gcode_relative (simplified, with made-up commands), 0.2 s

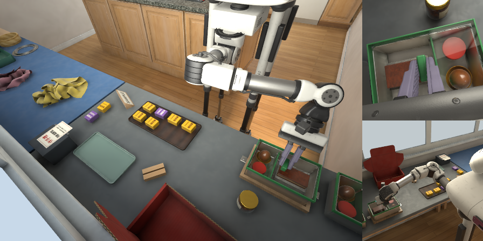R 648 395 943, 58 0 -81, 1 -100 0, 13. Base. Camera 1029 302 1470, -51 -41 -75, -56 82 -7

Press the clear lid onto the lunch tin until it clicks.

G91 G1 X0.2 Y0.3 Z-1.0 A0.0 B0.0 C0.0 S0.1
